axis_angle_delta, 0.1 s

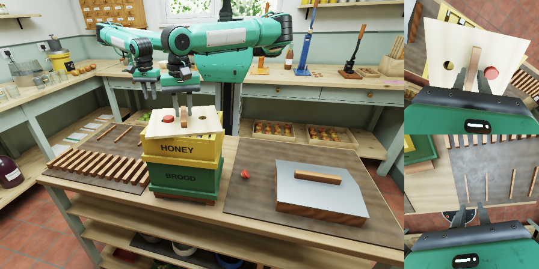R 498 -264 261, 0 0 -100, 7 -100 0, 28. L 732 -9 314, 0 0 -100, 37 -93 0, 28. Camera 1273 218 587, -81 -25 -52, -28 96 -4

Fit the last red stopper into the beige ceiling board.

right position: 0.0 0.0 0.0
left position: 0.0 0.1 -0.7
